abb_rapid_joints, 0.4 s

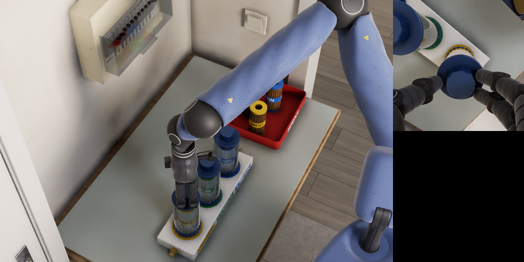R joints 135 5 -102 114 -63 37 51, 516 184 1086, 1 0 -100, -89 45 0, 47, tips 0 -35 177, 15 35 178, -15 34 178. Torso joints 560. Camera -287 648 2472, 54 -34 -77, -55 -84 -1
MoveAbsJ [135.0,4.8,-101.7,114.0,-62.7,37.0,50.6], vmax, fine, tool0;
g_MoveTo 47.1;
Set_thumb [0.0,-35.4,176.9];
Set_index [15.2,34.7,178.2];
Set_middle [-15.2,33.6,177.7];
Set_torso [560.1];

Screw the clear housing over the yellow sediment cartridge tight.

MoveAbsJ [138.5,4.0,-105.2,114.4,-57.1,38.3,6.0], vmax, fine, tool0;
g_MoveTo 47.2;
Set_thumb [0.0,-35.5,176.9];
Set_index [15.2,35.0,178.2];
Set_middle [-15.2,32.9,177.6];
